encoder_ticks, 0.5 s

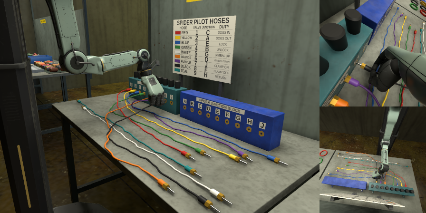R joints -15 -1 98 -17 -89 94, 509 74 53, 8 37 -93, 24 -91 -34, 0, tips 22 51 129, 24 71 131, 8 53 89, -13 49 80. Torso joints 813. Base. Camera 62 -1089 415, 36 89 -29, 93 -38 0
1879,2039,3159,1853,1039,3116,0,22,51,129,24,71,131,8,53,89,-13,49,80,813,0,0,2048

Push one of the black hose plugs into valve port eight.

1877,2081,3110,1853,1043,3119,0,25,69,117,28,52,120,8,52,82,-13,49,73,813,0,0,2048
